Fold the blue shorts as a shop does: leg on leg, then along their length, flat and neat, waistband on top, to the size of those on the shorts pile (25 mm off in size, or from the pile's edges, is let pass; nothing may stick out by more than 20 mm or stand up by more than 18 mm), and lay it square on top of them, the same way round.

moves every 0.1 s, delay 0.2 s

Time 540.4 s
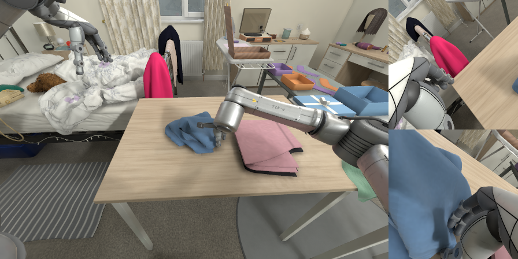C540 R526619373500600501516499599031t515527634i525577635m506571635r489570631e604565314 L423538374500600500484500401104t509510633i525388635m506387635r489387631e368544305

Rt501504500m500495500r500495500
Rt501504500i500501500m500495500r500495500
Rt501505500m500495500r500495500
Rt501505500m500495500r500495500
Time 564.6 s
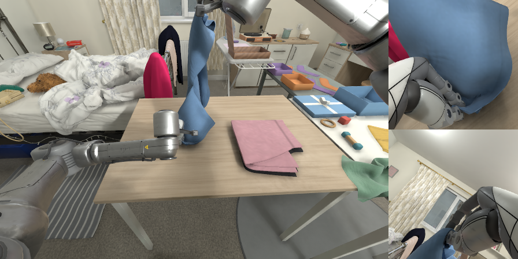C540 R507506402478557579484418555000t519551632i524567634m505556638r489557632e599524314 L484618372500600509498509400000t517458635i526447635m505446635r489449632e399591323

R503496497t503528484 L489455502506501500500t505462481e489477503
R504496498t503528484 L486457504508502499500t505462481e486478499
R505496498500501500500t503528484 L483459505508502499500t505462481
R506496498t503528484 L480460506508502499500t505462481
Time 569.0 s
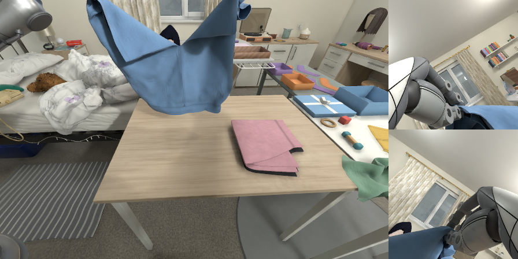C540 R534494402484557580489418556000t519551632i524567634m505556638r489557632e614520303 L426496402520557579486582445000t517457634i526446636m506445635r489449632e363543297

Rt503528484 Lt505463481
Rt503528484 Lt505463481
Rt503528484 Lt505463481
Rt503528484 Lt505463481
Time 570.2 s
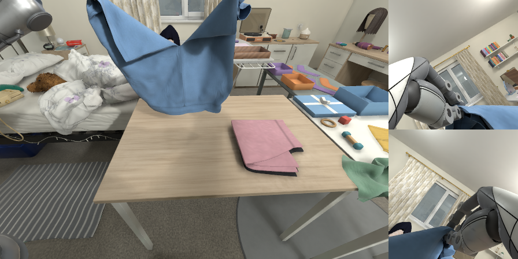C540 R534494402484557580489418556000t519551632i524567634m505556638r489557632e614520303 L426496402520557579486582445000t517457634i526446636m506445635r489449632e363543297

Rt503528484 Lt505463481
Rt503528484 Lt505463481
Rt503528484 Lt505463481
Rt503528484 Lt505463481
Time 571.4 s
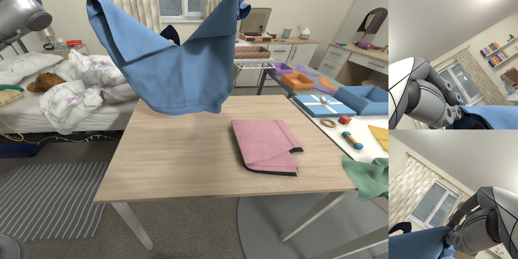C540 R534494402484557580489418556000t519551632i524567634m505556638r489557632e614520303 L426496402520557579486582445000t517457634i526446636m506445635r489449632e363543297

Rt503528484 Lt505463481
Rt503528484 Lt505463481
Rt503528484 Lt505463481
Rt503528484 Lt505463481
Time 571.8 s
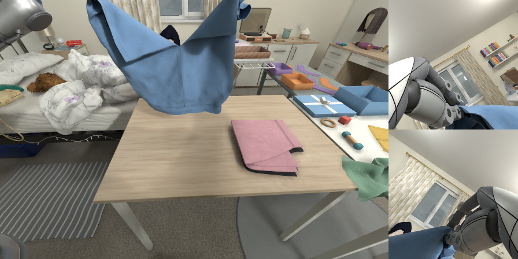C540 R534494402484557580489418556000t519551632i524567634m505556638r489557632e614520303 L426496402520557579486582445000t517457634i526446636m506445635r489449632e363543297

Rt503528484 Lt505463481
Rt503528484 Lt505463481
Rt503528484 Lt505463481
Rt503528484 Lt505463481
Rt503528484 Lt505463481
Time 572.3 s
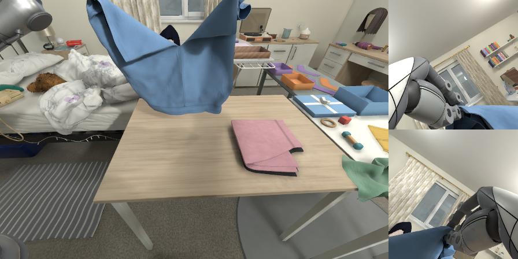C540 R534494402484557580489418556000t519551632i524567634m505556638r489557632e614520303 L426496402520557579486582445000t517457634i526446636m506445635r489449632e363543297

Rt503528484 Lt505463481
Rt503528484 Lt505463481
Rt503528484 Lt505463481
Rt503528484 Lt505463481
Rt503528484 Lt505463481
Rt503528484 Lt505463481
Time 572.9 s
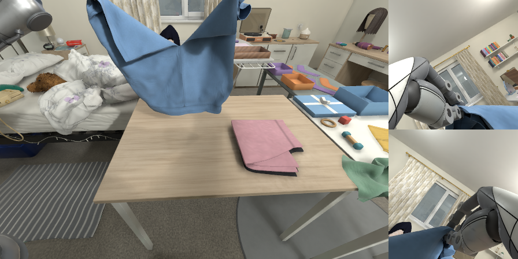C540 R534494402484557580489418556000t519551632i524567634m505556638r489557632e614520303 L426496402520557579486582445000t517457634i526446636m506445635r489449632e363543297

Rt503528484 Lt505463481
Rt503528484 Lt505463481
Rt503528484 Lt505463481
Rt503528484 Lt505463481
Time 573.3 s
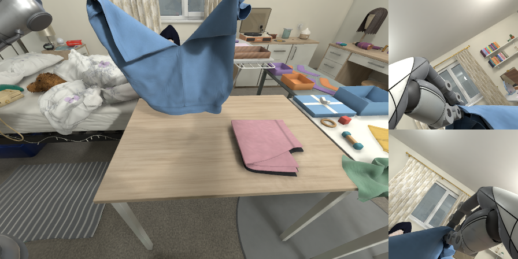C540 R534494402484557580489418556000t519551632i524567634m505556638r489557632e614520303 L426496402520557579486582445000t517457634i526446636m506445635r489449632e363543297

Rt503528484 Lt505463481
Rt503528484 Lt505463481
Rt503528484 Lt505463481
R501499492t503528484 L501498492t505463481
R501499484499500500500t503528484 L500498484499499500500t505463481
R500498474498500500500t503528484 L498498472498499500500t505463481e489488478
R500497465497500500500t503528484e509498493 L497498462497500501500t505463481
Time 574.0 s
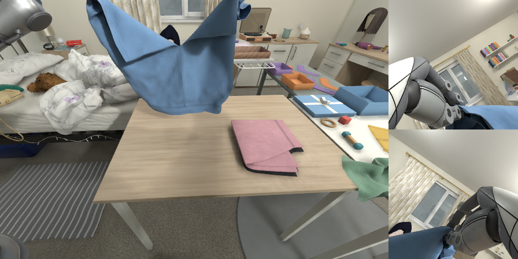C540 R534495401484557580489418556000t519551632i524567634m505556638r489557632e614519303 L426496401520557579486582445000t517457634i526446636m506445635r489449632e363542296

R499498460496499499500t503528484e510497491 L497499457496500501500t505463481
R499501461496499499500t503528484 L497500456496499501500t505463481
R498501462496499499500t503528484 L498501458495499501500t505463481e490488465
R498502462495499499500t503528484 L499502458495500501500t505463481e494507484
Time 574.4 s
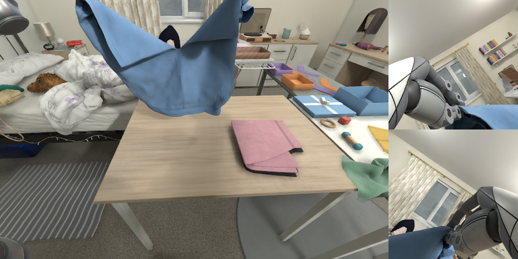C540 R534495391484560579489420559000t519551632i524567634m505556638r489557632e619519299 L425496390519560578486580442000t517457634i526446636m506445635r489449632e357536283

R498503463494499499500t503528484 L497504458495500501500t505463481
R498504463494499499500t503528484 L496504458494500502500t505463481
R498505463494498498500t503528484 L496506458493499502500t505463481
R498507463493498498500t503528484 L497507458493499502500t505463481
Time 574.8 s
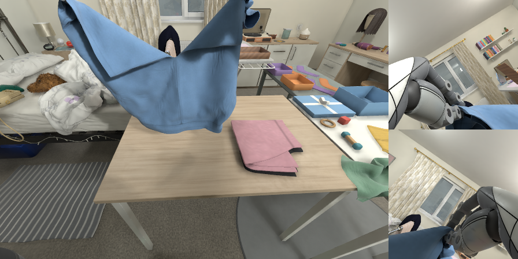C540 R533496373484565574486424564000t519551632i524567634m505556638r489557632e622515295 L423498370518565574486576437000t517457634i526446636m506445635r489449632e353538274

R498511465491498498500t503528484 L497511460491499503500t505463481
R497515468490498498500t503528484 L496515463489499503500t505463481
R497522479488498498500t503528484 L497522474488499503500t505463481
R499528492487498497500t503528484 L498528489487499503500t505463481
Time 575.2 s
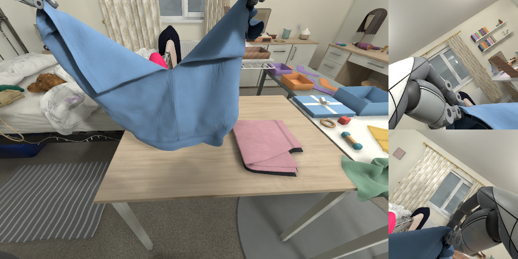C540 R532500358484573567483431571000t519551632i524567634m505556638r489557632e625512291 L422502353515572567484569429000t517457634i526446636m506445635r489449632e352545274

R499531508489498498500t503528484 L499531507489499503500t505463481
R500530521493499499500t503528484 L500530520493500502500t505463481
R500529528496500499500t503528484 L499528527495500501500t505463481
R499528529497500499500t503528484 L499527529496500501500t505463481
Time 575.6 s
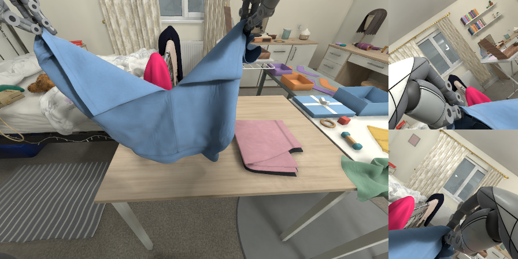C540 R531512354486583554478444580000t519551632i524567634m505556638r489557632e625514292 L420514348511583555483556419000t517457634i526446636m506445635r489449632e352548274

R499527529497500499500t503528484 L499527529497499501500t505463481
R500527528498501499500t503528484 L499528528497499501500t505463481
R500528528498501500500t503528484 L499528528497499500500t505463481
R500528528498501500500t503528484 L499527528497499500500t505463481e502500506
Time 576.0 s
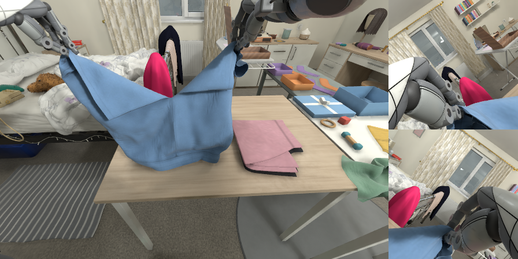C540 R530525366487586549477450583000t519551632i524567634m505556638r489557632e623520297 L420526360510586549483550415000t517457634i526446636m506445635r489449632e352550273

R499528528499501500500t503528484 L500527529497499501500t505463481e503502511
R499528528499502500500t503528484 L500527529497499501500t505463481
R499528529499502500500t503528484 L500527529497499500500t505463481
R500527528499502500500t503528484 L499527529497499500500t505463481
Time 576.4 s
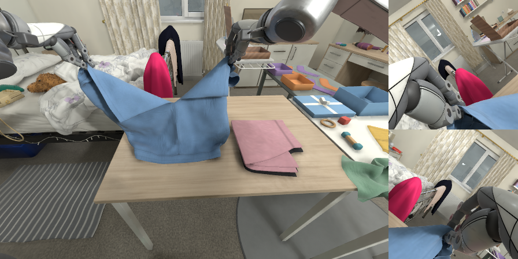C540 R530536377488588546478453585000t519552632i524567634m505556638r489557632e620527302 L419537370509589545483546413000t517457634i526446636m506445635r489449632e353550276

R500527528499501500500t503528484 L499527529497499501500t505463481
R500528528499501500500t503528484 L500527529497499501500t505463481
R499528528499502500500t503528484 L501527529497499501500t505463481
R499528528499502500500t503528484 L500527529497499501500t505463481
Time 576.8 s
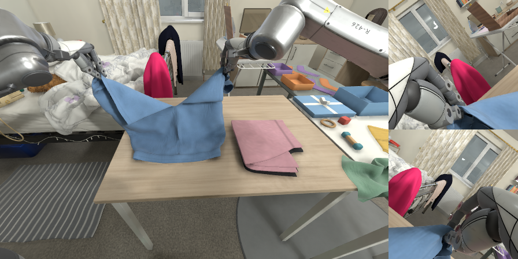C540 R529550391490589544480455587000t519552632i524567634m505556638r489557632e615534307 L418551384507592539484540410000t517457634i526446636m506445635r489449632e355552282

R499528528499502500500t503528484 L499528529498499500500t505463481
R499528527499502500500t503528484 L500528528498499500500t505463481
R500528527500502500500t503528484 L500528528498499501500t505463481
R500528526501502500500t503528484 L500528527499499501500t505463481
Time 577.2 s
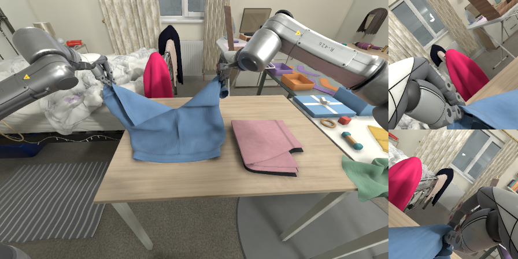C540 R528562404492590542482457589000t519552632i524567634m505556638r489557632e609540312 L417563397506594534485535407000t517457634i526446636m506445635r489449632e359560291

R499528526501503500500t503528484 L500529527499499500500t505463481
R499528526501503500500t503528484e480521511 L500529527499499500500t505463481
R499528526501503500500t503528484 L499529527t505463481
R499529526501503501500t503528484 L499529527499499501500t505463481
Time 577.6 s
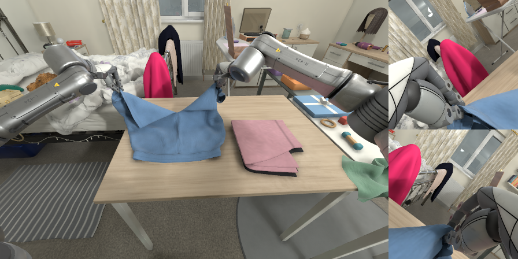C540 R527575415493591541485458590000t519552632i524567634m505556638r489557632e602547316 L417576409505595531486532406000t517457634i526446636m506445635r489449632e365568299

R499529525501503501500t503528484 L500529527t505463481
R500528525501503500500t503528484 L500529527499499500500t505463481
R499528525501503500500t503528484 L499529526499499500500t505463481
R499528525501503500500t503528484 L499529526499499501500t505463481
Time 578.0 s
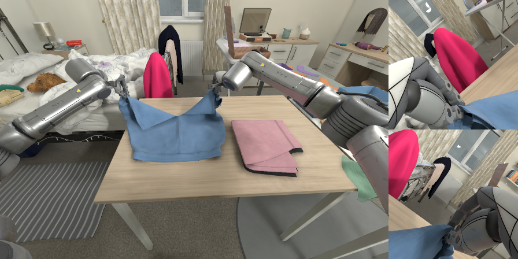C540 R527588427495591541489458590000t519552632i524567634m505556638r489557632e594555319 L416590421504596529487529405000t517457634i526446636m506445635r489449632e372575306

R499529525501503500500t503528484 L499530526499499501500t505463481
R499528525501503500500t503528484 L500529526t505463481
R499524520t503528484 L500525522500499500500t505463481
R499517515501502501500t503528484 L500519517500499500500t505463481
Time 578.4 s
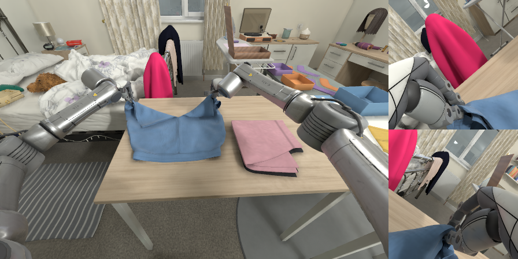C540 R526601438497591542492458591000t519552632i524567634m505556638r489557632e581560323 L415603432503596527488527404000t517457634i526446636m506445635r489449632e381581313

R501509508t503528484 L500510509t505463481
Rt503528484 Lt505463481
R501498498t503528484 Lt505463481
Rt503528484 Lt505463481
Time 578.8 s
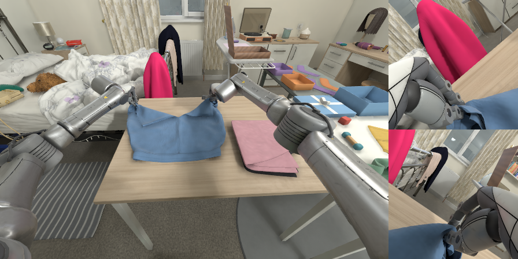C540 R526610445497591542495458591000t519552632i524567634m505556638r489557632e569563324 L415612440504597526488526404000t517457634i526446636m506445635r489449632e388583318

Rt503528484 Lt505463481
Rt503528484 Lt505463481
Rt503528484 L500499499t505463481
Rt503528484 Lt505463481
Rt503528484 Lt505463481
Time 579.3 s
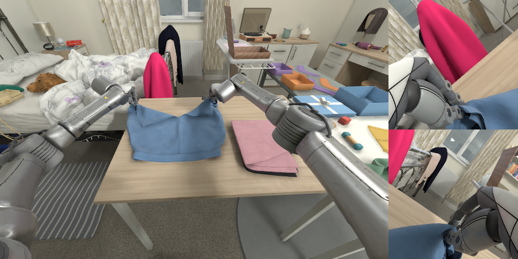C540 R526610446497591542495458590000t519552632i524567634m505556638r489557632e568563324 L415612440503596526488526404000t517457634i526446636m506445635r489449632e388584318

Rt503528484 Lt505463481
Rt503528484 Lt505463481
Rt503528484 Lt505463481
R501500497t503526486i499488496m500486492r500501500 L500499500t504465483i494521490m499510495r500498500
R501501497t499508495i499498499m501500497r500511501 L500500500t501483492i498503498m500497498r499487502
R501502498t495478502i500512501m502520499r500520501 L501501499t497514500i500481501m500481501r500476502
R500502498t494465503i500519501m502528499r500532501 L501502498t495530500i501471500m501469500r500468500
R500502497t493459503i501519501m502530499r500521499 L501502498t494535500i500472499m500473500r500478499
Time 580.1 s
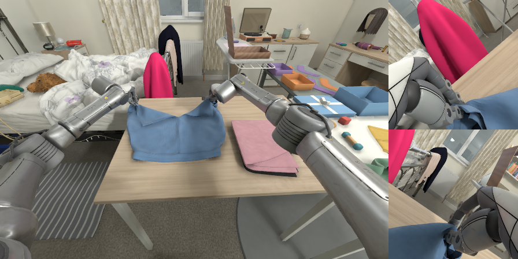C540 R526610446497591542495458590000t519553631i524570634m505557636r489563632e568563324 L415613441503596526489526404000t518456634i526443636m506442635r488441633e388584318

Rt496476500i500511500m501516499 Lt497520499i499481498m500484499r500490498
Rt498490499i500503500m500507499r500503499 Lt499506500i499492499r500494499
R501497497t500498500 L501497499i499498500
R501496497r500501500 L501495499
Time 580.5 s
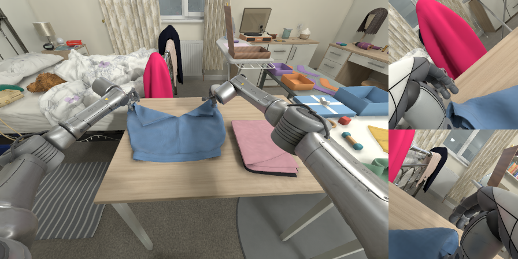C540 R526611446497591542495458590059t513514634i525590635m507588635r489588632e568564324 L415614440503596526489526404060t512488633i525412635m507412635r489415632e388584318

R501494497 L501493499
R500491497 L501491499
R500487497 L500487498
R501483497 L500483498
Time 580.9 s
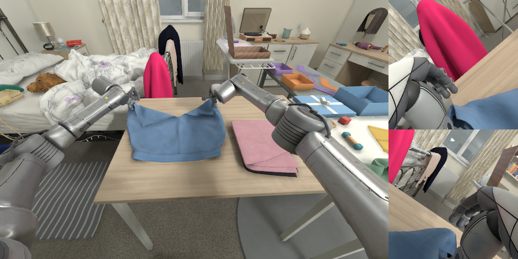C540 R526610446497591542495458590060t512513634i525589635m506589635r489589632e568563324 L415612441503596526489526404060t512487634i525411635m507411635r489411632e388584318

R501479497 L500479499
R501479497 L501479499
R501487497 L502486498
hold
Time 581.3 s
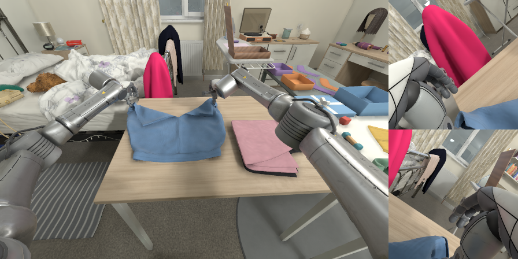C540 R526603446497591542495458590060t512513634i525589635m506589635r489589632e570560324 L414606441503596526489526404060t512487634i525411635m507411635r489411632e387581319

hold
hold
R500498497
hold
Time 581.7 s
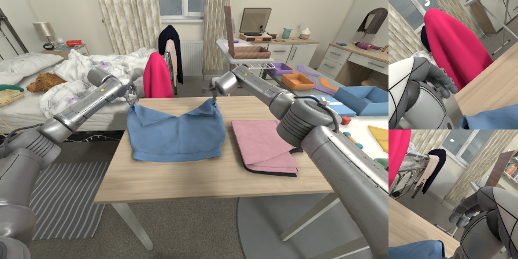C540 R526601446497591542495458591060t512513634i525589635m506589635r489589632e570558324 L415604440503596526489526404060t512487634i525411635m507411635r489411632e387580319

R501493494500500499500 L502493495
R501486490498500499500 L503485490
R501476483497500500500 L506474483
R500469477496500500500e519490497 L508466476
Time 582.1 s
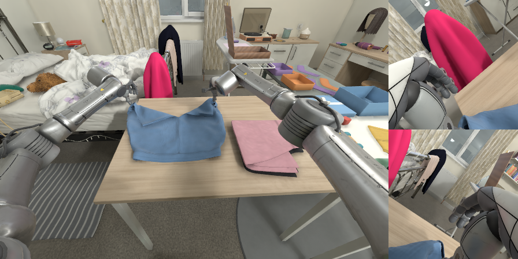C540 R526600445498591542495458591060t512513634i525589635m506589635r489589632e571558324 L415602439503596526489526404060t512487634i525411635m507411635r489411632e387579318

R501471470495499500500 L511468468499500500500
R500479464494499500500 L513477462e481491486
R500489460494498500500 L514488458498501500500
R500495457494496499500 L514495455497502500500
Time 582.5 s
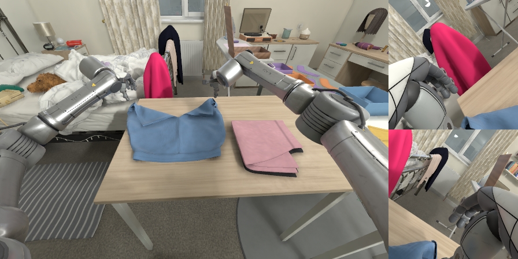C540 R526589435498593537494463593060t512513634i525589635m506589635r489589632e580553323 L419590429503597526489526404060t512487634i525411635m507411635r489411632e381576315

R500499455495495499500 L514498454497502500500
R500501454495495500500 L514500454497502500500
R499502454495495500500 L514501454497502500500
R499502454495495500500 L514502454497502500500
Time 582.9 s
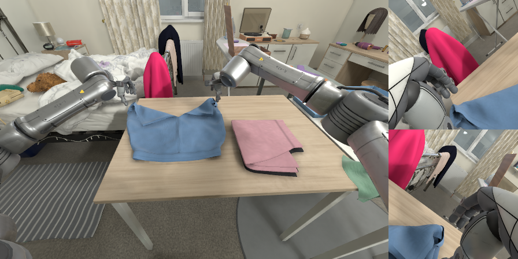C540 R525587417498595531489469594060t512513634i525589635m506589635r489589632e594551320 L424588410503597524487524404060t512487634i525411635m507411635r489411632e372574306

R499503453495495499500 L513502454497501500500
R499504452495495499500 L513503453497501501500
R499505453496496500500 L513503453497502501500
R499505453496496500500 L513505454497502500500
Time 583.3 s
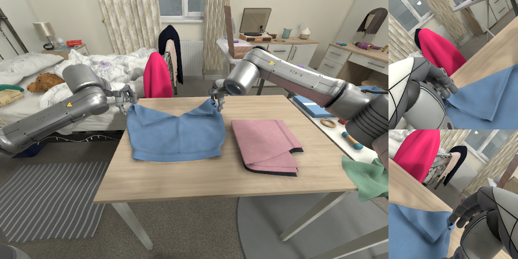C540 R525588398496597525482475595060t512513634i525589635m506589635r489589632e605550315 L430589392503598521485521403060t512487634i525411635m507411635r489411632e365573297

R498506453496496499500 L513506454497501500500
R498508453496496499500e513506491 L513506455497501500500
R499507464496497500500e510507494 L510505466
R500503480e505503497 L506503481
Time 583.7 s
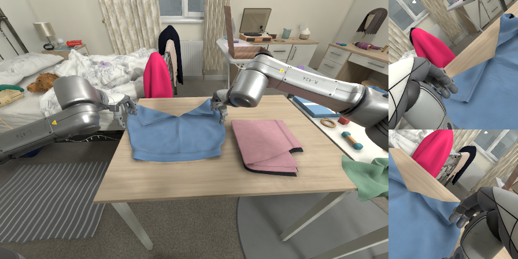C540 R524591379496598521477479595060t512513634i525589635m506589635r489589632e613550311 L435592372503598518483518403060t512487634i525411635m507411635r489411632e360572289

R500502490e501501499 L503502490499501500500
R500501493499499500500e501502499 L502501493
R500501492 L502500492
R500500492 L502499492499500500500
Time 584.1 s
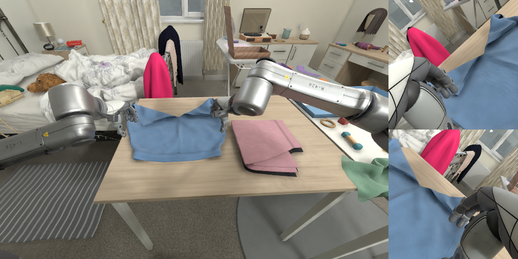C540 R524593371496598518475481595060t512513634i525589635m506589635r489589632e616551308 L437594365503599517482517403060t512487634i525411635m507411635r489411632e358571285

R500501492 L504499493500501501500e502505503
R500501492499499500500 L509495497502502501500e519547514
R501501493 L509494498503502501500e547596523
R501501493 L501501493500499500500e573616522
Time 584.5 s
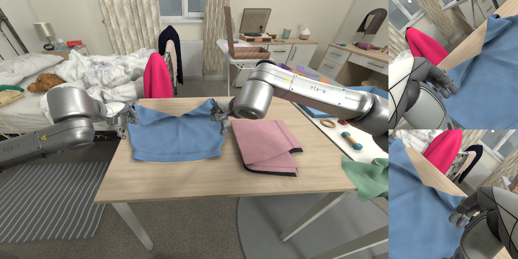C540 R523593368495598518474482595060t512513634i525589635m506589635r489589632e616552308 L438593362502599517481517403060t512487634i525412635m507411635r489411632e358571285

R500501492 L496507490497498500500e578596516
R500500492 L497505491e569562514
R500500492500499499500 L500501494e559540514
R500501493 L502501495499500501500e549527513
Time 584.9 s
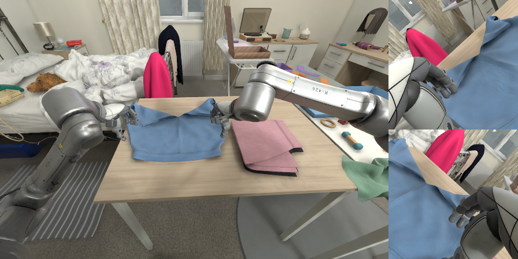C540 R523594365495598517473482595060t512513634i525589635m506589635r489589632e617552307 L439594360504599517481517403060t512487634i525412635m507411635r489411632e382612292

R500500495 L502501496e529514508
L502500498499500501500e511503504
Le502499502
hold
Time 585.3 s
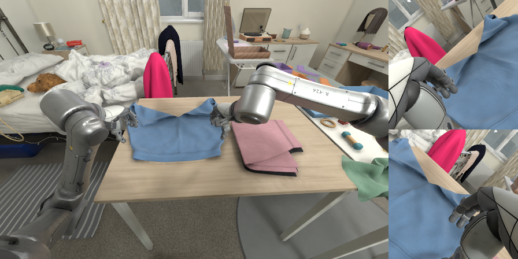C540 R523594363496599517472483595060t512513634i525589635m506589635r489589632e617552307 L439595358504599516481516403060t512487634i525412635m507411635r489411632e401624296

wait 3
R500499499
hold
L500499499
hold
hold
R502499500 L502499500 B499500501
R504499501500501501500 L505499502 B498501503
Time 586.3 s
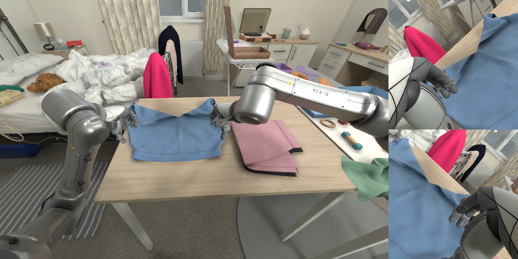C540 R523594363496599517472483595060t512513634i525589635m506589635r489589632e617552307 L439595359503599515481516403060t512487634i525412635m507411635r489411632e401624297

R508499502 L508499505500501500500 B496501505
R511499503500501500500 L510499508500502500500 B494502507
R514499504500502500500 L514499511500502500500 B492502510
R517499505500503500500 L517498513501502500500 B490503512
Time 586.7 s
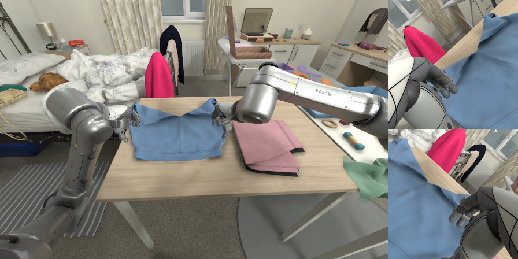C540 R525594364495599517473483595060t512513634i525589635m506589635r489589632e619552306 L441595360503599515480515403060t512487634i525412635m507411635r489411632e402624298

R520500507500503500500 L519499515501503500500 B488503514
R522499507500503500500 L522499516500504500500 B487503515
R524499507500503500500 L524499517500503500500 B486503517
R526499508500504500500 L526498518501503500500 B485504518
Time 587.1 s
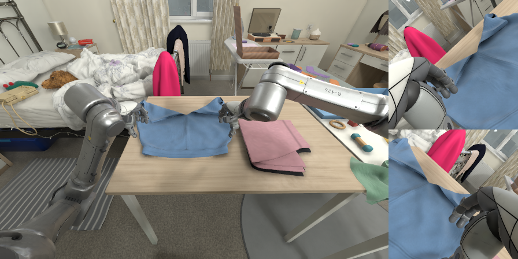C540 R533595367496599516477483596060t512513634i525589635m506589635r489589632e623552303 L448595367503599515476515404060t512487634i525412635m507411635r489411632e406622303

R526499508500504500500 L527499519501504499500 B485505518
R527499508500504500500 L527499519500504499500 B484504519
R527499508500504500500 L528499519500504500500 B484504519
R528499507500504500500 L528499517501504500500 B484504519
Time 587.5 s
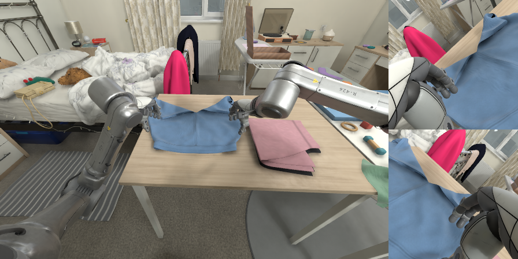C540 R543595371497599516482483597060t512513634i525589635m506589635r489589632e628551299 L459595375504599515471515405060t512487634i525412635m507411635r489411632e412620310

R527499506501504499500 L528499516501504499500 B485504518
R525499506501504499500 L526499516501503499500 B486504518
R524499505500503500500 L525499515501503500500 B487504517
R521499504500503500500 L523499513501503500500 B487503515
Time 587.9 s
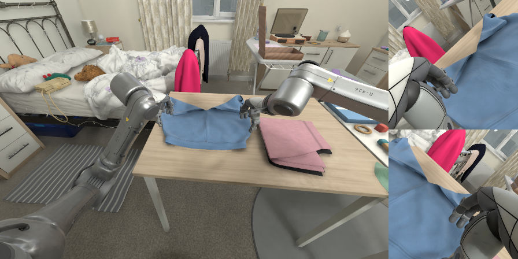C540 R555595374499599517488483598060t512513634i525589635m506589635r489589632e633550293 L471595383505599514466515407060t512487634i525412635m507411635r489411632e419617316

R519499504500503500500 L520499511501503500500 B488503513
R516499502 L517498508 B490503511
R513499502500501500500 L513499507500502499500 B493502509
R510500502500502500500 L510500506 B495501507
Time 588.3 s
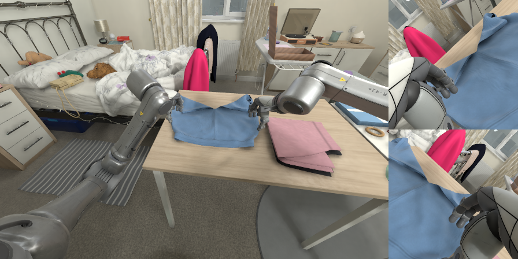C540 R563595376499599517492483598060t512513634i525589635m506589635r489589632e635550289 L479595388505599514463515409060t512487634i525412635m507411635r489411632e424614319

R506500501 L507499504 B496501505
hold
hold
hold
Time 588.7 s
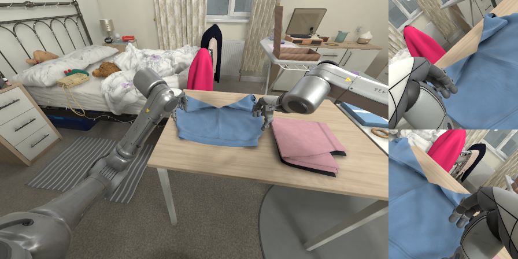C540 R567595377499599516494484598060t512513634i525589635m506589635r489589632e637550287 L484595391506599514461515409060t512487634i525412635m507411635r489411632e427612321

hold
R499502495500502500500 L501503494500498500500
R497506490499504500500 L502507488499496500500
R496512486498506500500 L503512483498493500500
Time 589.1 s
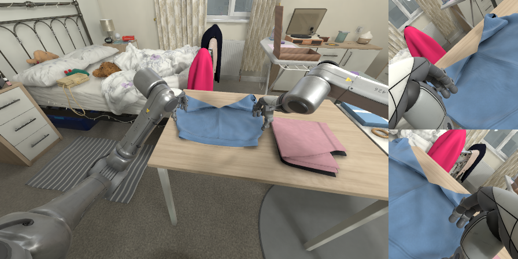C540 R567595377499599517494483598060t512513634i525589635m506589635r489589632e637550287 L484595391506599514461515409060t512487634i525412635m507411635r489411632e427612321

R495518483497508500500 L504517480498491501500
R495522484496509500500 L504522481497490501500
R495524487496510500500 L503524484497489501500
R497526491497509500500 L502527489497490501500
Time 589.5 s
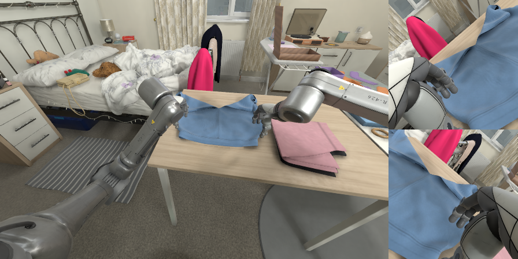C540 R566601371500599513504487599060t512513634i525589635m506589635r489589632e637551288 L486601384504599512471513405060t512487634i525412635m507411635r489411632e429617317

R498527494497507500500 L501528493498492501500
R499522496 L500523496498496501500
R499517498 L499518498
R499514499 L499514499
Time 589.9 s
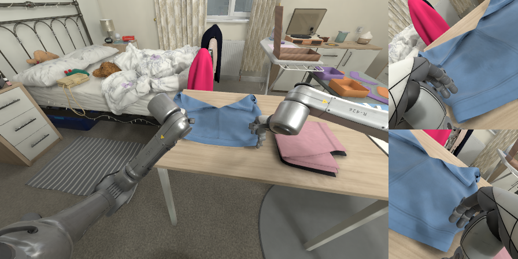C540 R565612368501600509515491598060t512513634i525589635m506589635r489589632e635556290 L487612380502600509484509402060t512487634i525412635m507411635r489411632e431624311

R499513499 L499513499
R500510499 L499510499
R500507499500501500500 L500507499
R500503499 L500503499
